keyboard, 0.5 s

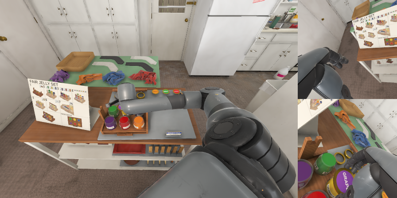R -159 515 438, -1 100 1, -48 -2 88, 58, tips 16 9 124, 27 84 125, 6 84 125, -13 41 60. L -554 248 -19, 0 100 0, 57 0 -82, 96, tips 17 13 122, 29 -106 123, 6 -107 125, -18 -107 121. Base. Head -35 46. Camera 692, 0 72 69, 100 0 0

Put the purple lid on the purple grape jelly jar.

R> a73 s51 e5 x15
